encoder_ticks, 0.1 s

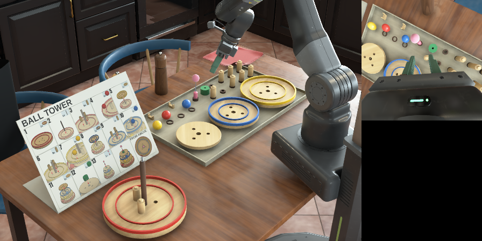R joints -9 44 85 33 42 -67, 592 106 145, 17 39 -91, 80 -59 -11, 36. Torso joints 478. Base. Camera -1066 1063 1152, 75 -37 -55, -44 -90 -1
1951,2553,3012,2421,2524,1291,36,478,0,0,2048

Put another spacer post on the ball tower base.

1961,2601,3026,2488,2432,1154,36,478,0,0,2048
